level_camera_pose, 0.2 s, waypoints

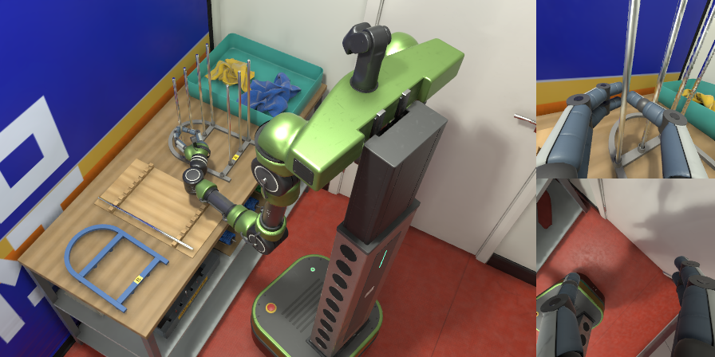R 560 1711 1517, 11 97 22, 94 -18 28, 126, tips 0 -75 146, 12 74 147, -12 74 147. L -270 1514 1338, -54 -1 84, 84 0 54, 3, tips 0 9 143, 12 -11 147, -12 -11 147. Base. Camera 2496, 2 80 60, 100 -3 0
R640928629511597522594482528126t500500500i500500500m500500500 L433879585446499584584500554003t500500500i500500500m500500500 B500500500

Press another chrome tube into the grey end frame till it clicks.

L433883585446499584584500554000t500473483i500530483m500530483
